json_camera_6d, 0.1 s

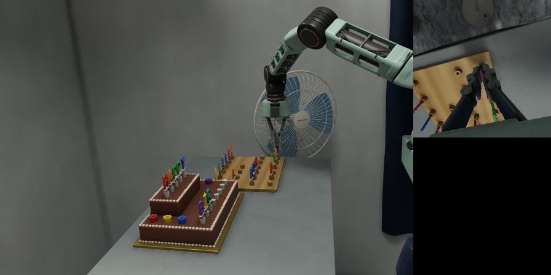R 274 33 1552, 8 96 27, 96 -1 -28, 6. Base. Camera 539, -8 -96 -27
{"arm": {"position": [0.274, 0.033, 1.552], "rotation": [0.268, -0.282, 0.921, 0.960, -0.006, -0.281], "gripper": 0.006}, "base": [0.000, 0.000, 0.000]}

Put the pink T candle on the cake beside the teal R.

{"arm": {"position": [0.272, 0.018, 1.547], "rotation": [0.268, -0.282, 0.921, 0.960, -0.005, -0.281], "gripper": 0.000}, "base": [0.000, 0.000, 0.000]}
